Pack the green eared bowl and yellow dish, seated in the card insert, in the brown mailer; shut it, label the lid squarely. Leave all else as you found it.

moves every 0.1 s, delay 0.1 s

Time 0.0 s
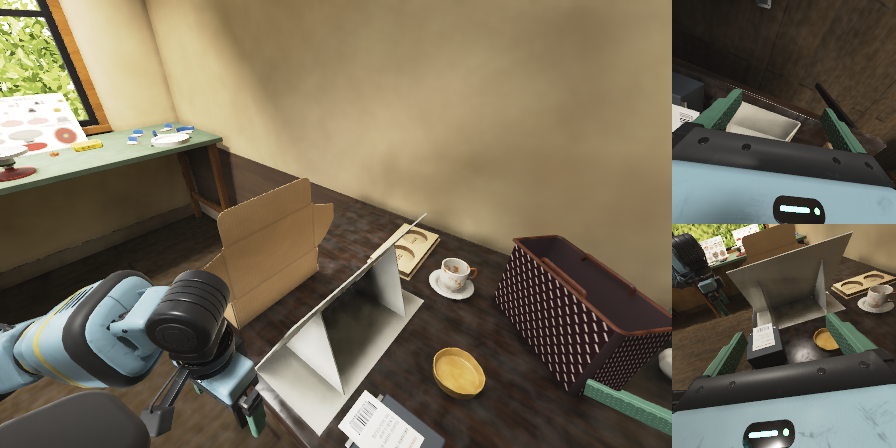C532 R569589287435525572574501567110e569627202 L461618306500600499413500550110e387585299 E530532

hold
E492502
E470506
E440512
E407519
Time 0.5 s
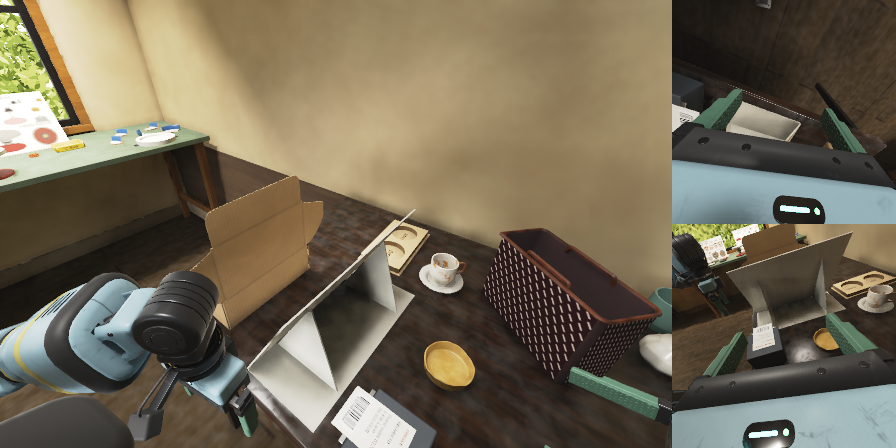C532 R565589292430525568570501572110e571627207 L456618303500600499410500544110e382585291 E526533

E379524
E360528
E352530
E355529
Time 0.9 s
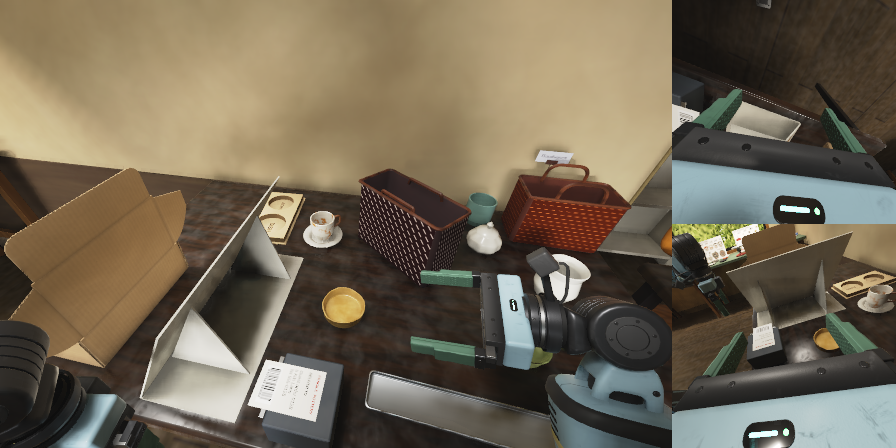C539 R518586317404525516517501599110e571624251 L421615265501600500401500485110e367582214 E491540

E370526
E395521
E428515
hold
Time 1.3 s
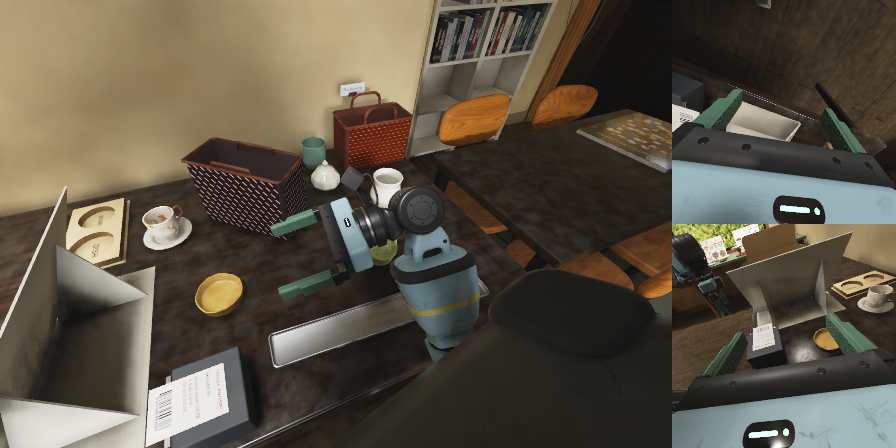C545 R477584316407525472471501596110e554622280 L414613226501600500418500443110e388580156 E465545

hold
hold
hold
hold
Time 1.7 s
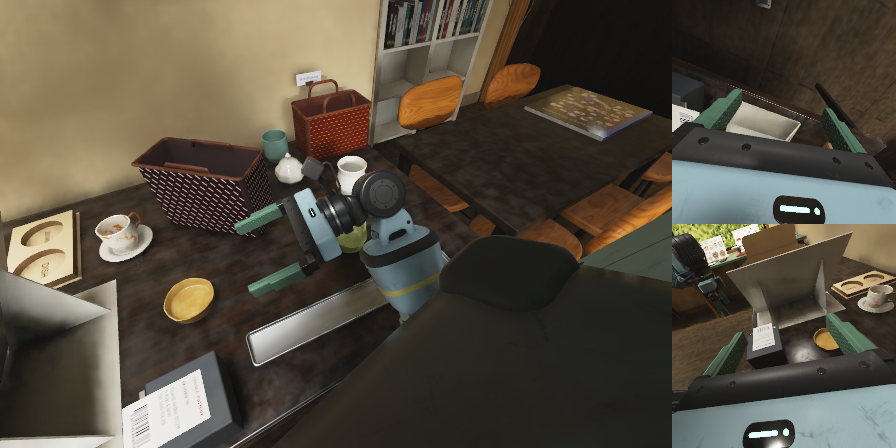C546 R469584314410525463462501593110e549622285 L414613219501600500424500435110e396580146 E460547

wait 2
R496508504507504498500 L490496495498499502460e495486495
R491518509516508496500 L478492489497499505460e491470489
R487526515525511494500 L466486482495498508460e490457483
R486529519532514493500 L459480478494498510461e493454481
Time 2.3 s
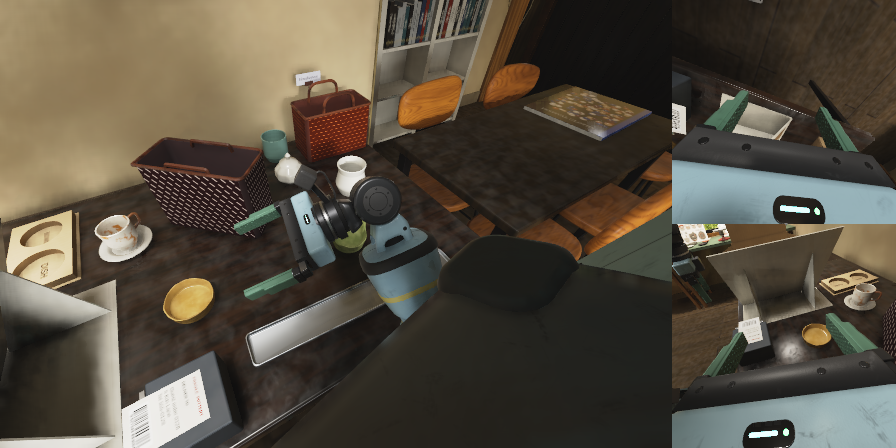C546 R465591317409536479471482594110e551622284 L406609214494600495425492434080e393569142 E460547

R488526521536513493500 L456474476494498511500
R491520522538510493500 L458471476494499511500
R493513521539507494500 L460467477495500511500
R494508519539504495500 L462465478495501512500
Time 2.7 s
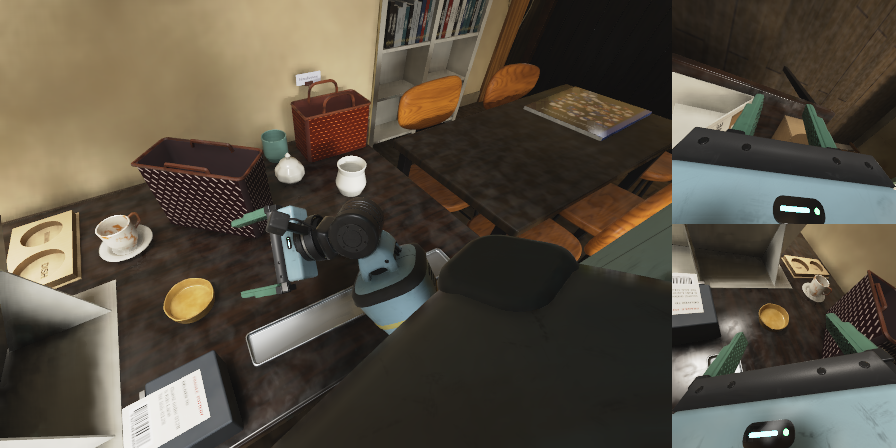C546 R461599325412546513481441579110e555623282 L390599205480597488429477434055e392555136 E460547

R493503516540501495500 L464462480495502513500
R492500513540499496500 L465459483496505514500
R491498510539496496500 L466456489498511517500
R491497507538494495500e517496514 L469454497499516519500
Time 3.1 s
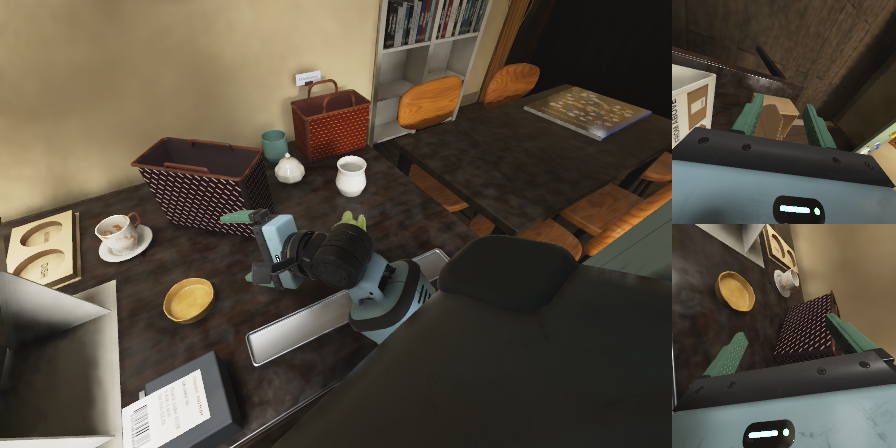C546 R457600333415534540474407525110e563623283 L372579196457589485431457441055e398533127 E460547

R490496505538493495500e518493518 L474461512502523520500e520463486
R489498503538491495500e518491520 L479471527506528519500
R490499501537489496500e518489524 L487478539509530518500
R491501501537488496500 L492481548512531517500
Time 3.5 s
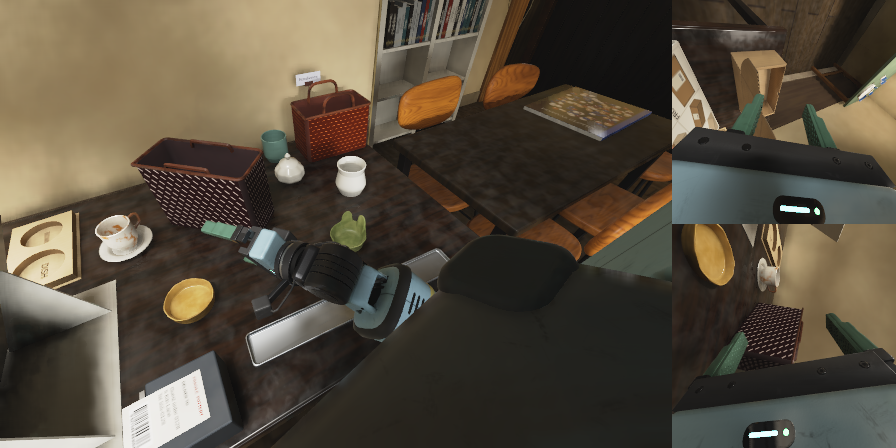C546 R453599334411516543468411467110e570619292 L363565206432572513429440464055e405522122 E460547

R493503502537487495500 L498480552515531517500
R495504503537487495500 L502476553517530517500
R499505505536486496500 L506472552518529517500
R502506508536486496500 L509467551518529518500
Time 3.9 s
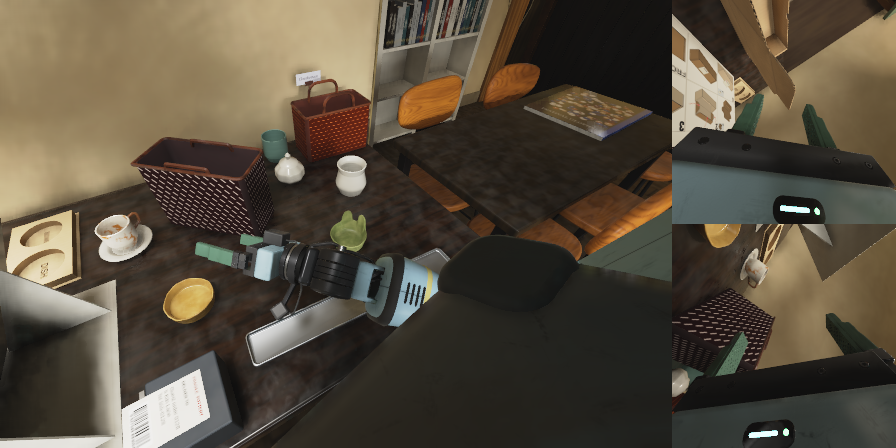C546 R450600336404502529475446419110e577610306 L362554228431545557435427479055e407523120 E460547

R506505511536486496500 L513463548518529518500
R510504512536485496500 L516462544517528519500
R515503514536484496500 L520462539515528520500
R518502514535484496500 L523464536514528521500
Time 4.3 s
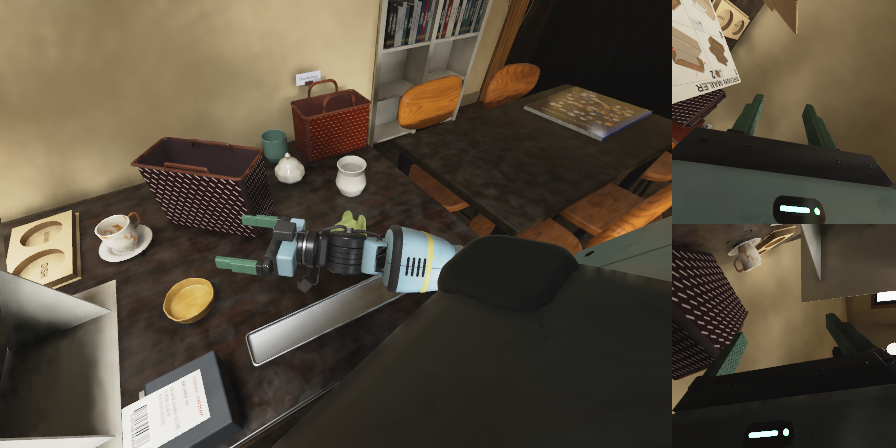C546 R453602340401497510490492401110e582600317 L367539245450513585449415483055e405528121 E460547

R521502513534484495500 L525469533511528523500
R521503511532484494500 L525476530507526523500
R515503507522488496500 L518486520503517516500
R508502502511494498500 L509494511501508508500
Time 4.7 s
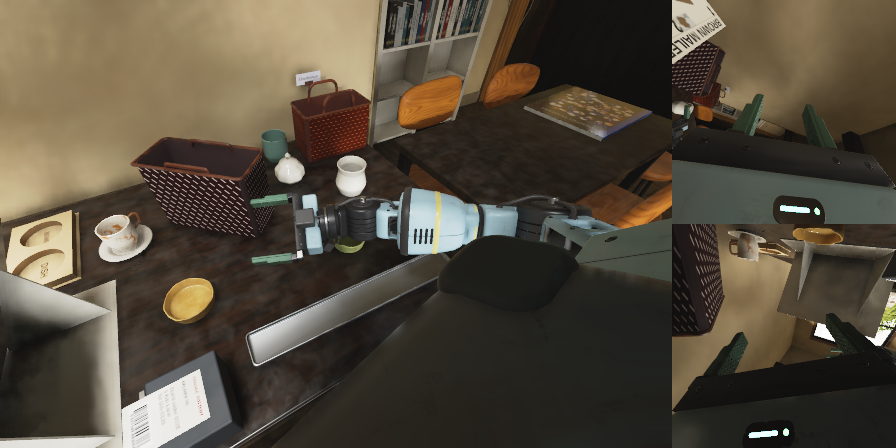C546 R462602345401506487514540410110e587585327 L377526258485490598474404486055e398538127 E460547

R504501500505497498500 L505498505501504504500
R503501500504498498500 L504498504501504503500
R503501501504498499500 L503499504500504503500
R504501501504497499500 L502501504499503503500
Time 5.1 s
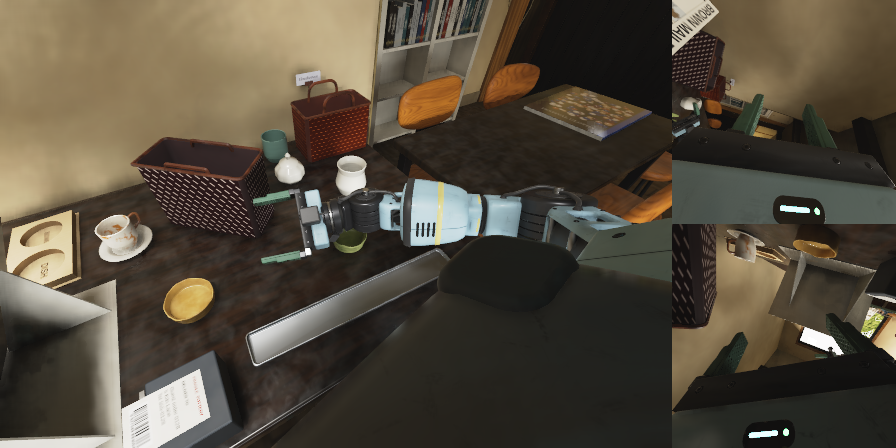C546 R464603346402510482520548415110e588581329 L379525260494488599481403487055e395541130 E460547

R504501501504497499500 L503501505498502503500
R503502501504497499500e501499500 L504500505498503504500e496502505
R503502501504498499500 L504499505499503504500
R504505500504498498500 L504498504499504504500
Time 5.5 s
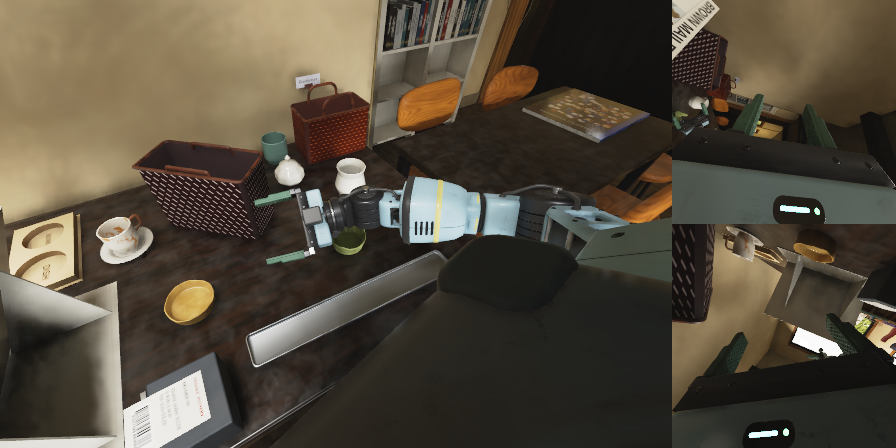C546 R466605346403513479525553419110e588580329 L381527263499490599485402490055e394542132 E460547

R504496502505498499500 L504493503500503504500
R504502500504497499500 L504501504500503503500
R503502501504497499500 L503500504500503504500
R503502501505497499500 L503499504499504504500
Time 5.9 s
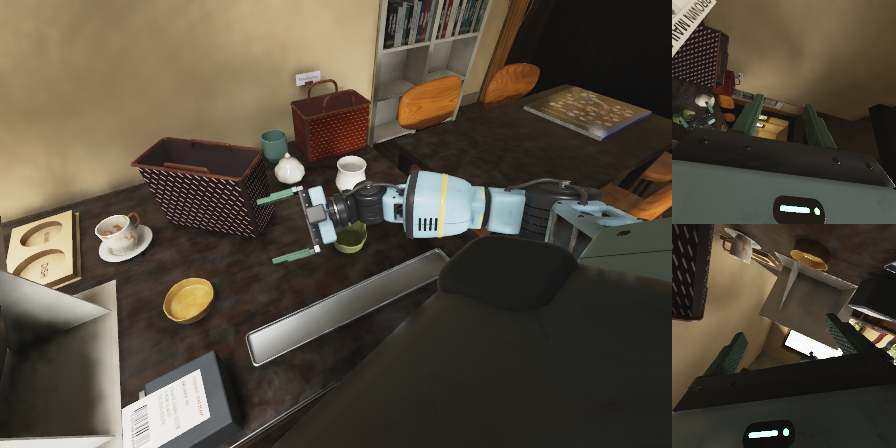C546 R467604346404516476528558424110e589579330 L382525264504490599490401491055e393543134 E460547

R505502501506496498500 L505499505499505505500
R514507502514491494500 L509505513495508513500
R522513504523486491500 L513511523490512521500
R528519506527483487500 L511516528486513526500
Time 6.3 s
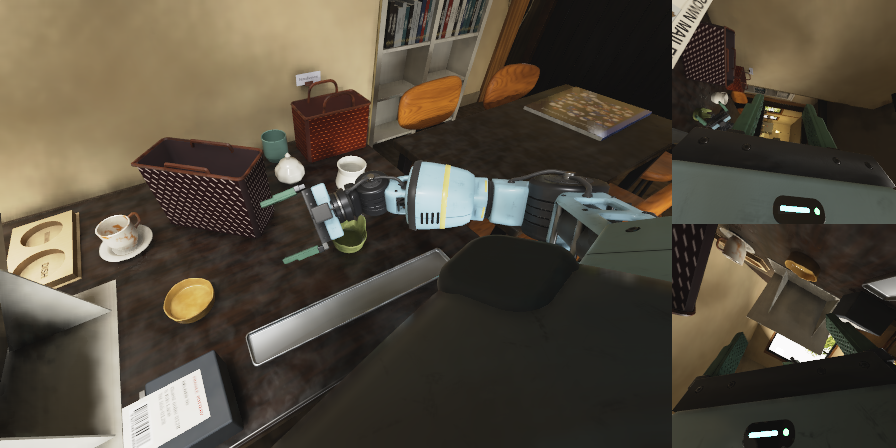C546 R473607347409529469542570442110e590574332 L387527270517500598509400499055e388546142 E460547

R531524507529481484500 L506522529482511528500
R533526510530480483500 L500522526479507529500e485488542
R534526514529481481500 L495520523477503529500
R534525519529482480500 L491515517477499530500
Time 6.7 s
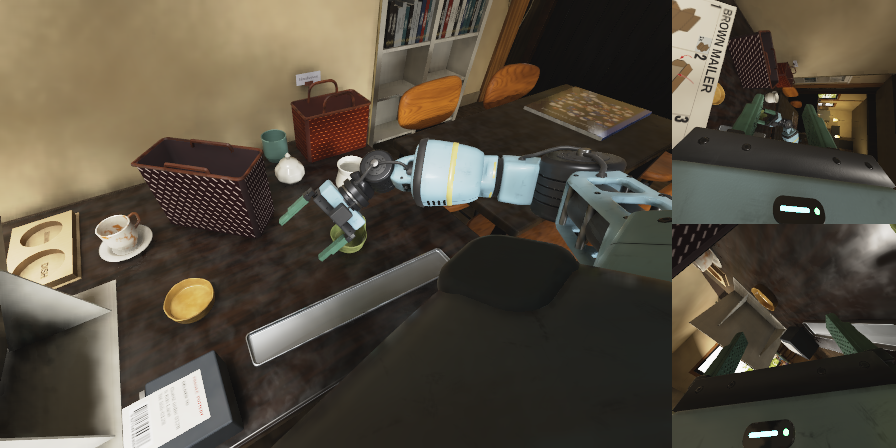C546 R487618351431564466570570490110e590566335 L388536282521538590551417523055e382542160 E460547

R532522523530483479500 L488511511477496530500
R529517528531484480500 L488505503478494530500
R526512532531486480500 L491500495479493530500
R521506531528488482500 L497497484479495529500e503471519
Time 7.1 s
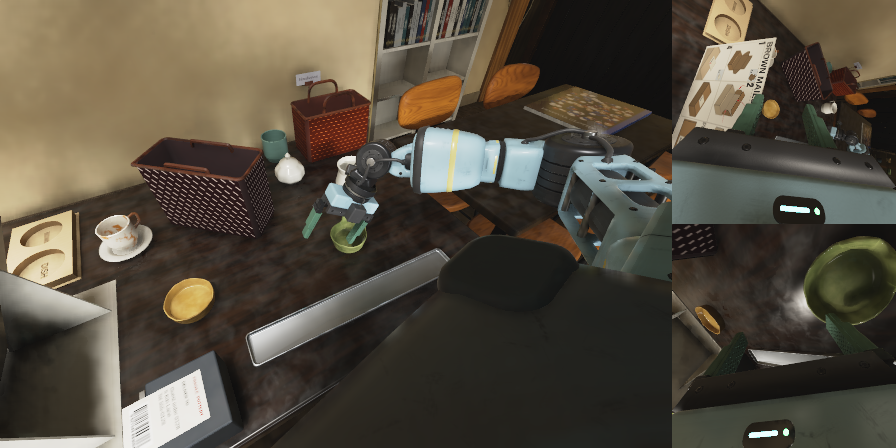C546 R498626361457589486584545531110e590561336 L384539285494566575575453547055e380535171 E460547

R515500528524490486500 L504497474479497528500
R510498524521492489500 L506499474484498521500
R507497520518494491500 L505500482490499512500
R505498516513495493500 L503502491494500506500
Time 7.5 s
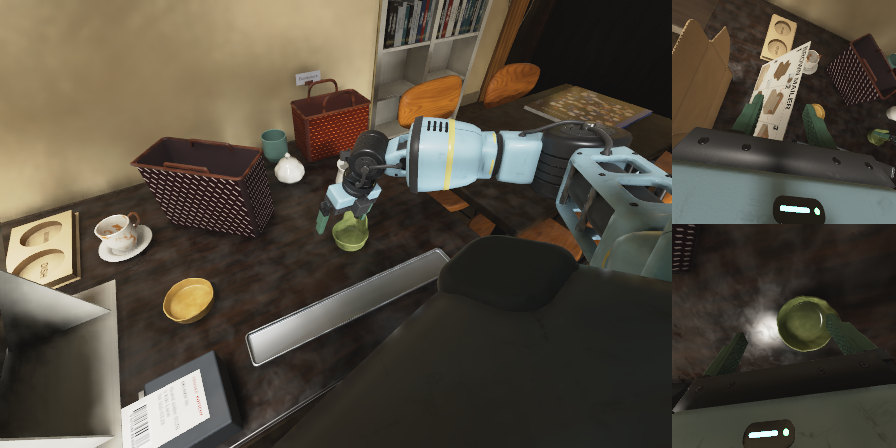C546 R505626374478596517584510554110e587559338 L386538275464576554581497558055e381524176 E460547

R504498512510496495500
R503499507506498497500
hold
hold
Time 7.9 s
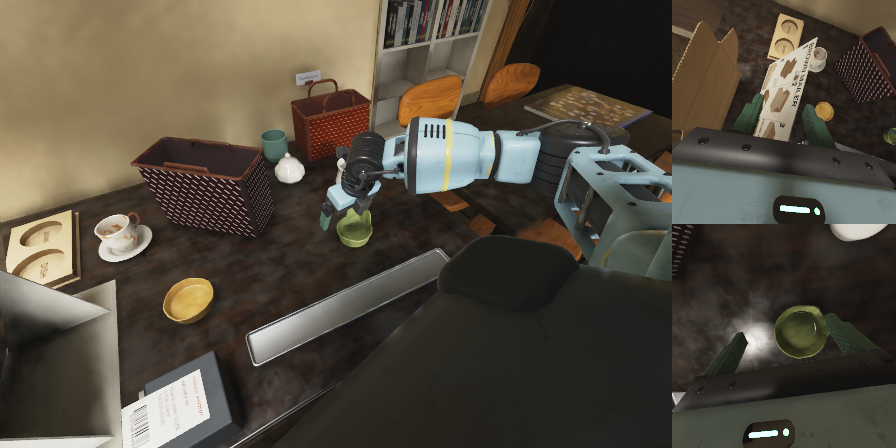C546 R506625377482595525582500558110e587558338 L386538274463577552582500558055e382524177 E460547

L500500500
R500500500
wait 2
R505504500
R510509500
R514515500
R516523498
